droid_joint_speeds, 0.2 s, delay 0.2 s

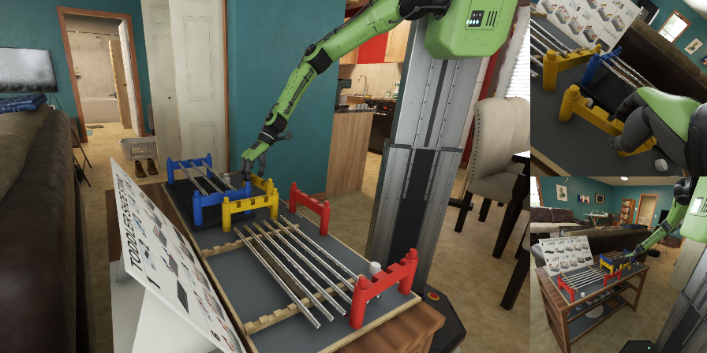R joints -42 54 62 -3 87, 157 -632 84, 0 0 -100, 72 -69 0, 29, tips 15 25 125, 24 68 126, 7 69 126, -10 40 66. Torso joints 893. Base. Camera 1093 -410 441, -92 -18 -34, -20 98 3

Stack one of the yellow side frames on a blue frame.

[0.00, 0.00, 0.00, 0.00, 0.00, 0.86, 0.009, 0.083, -0.005, -0.010, -0.030, 0.000, -0.015, -0.034, 0.005, 0.000, 0.000, 0.000, 0.000, 0.000, 0.000, 0.00]
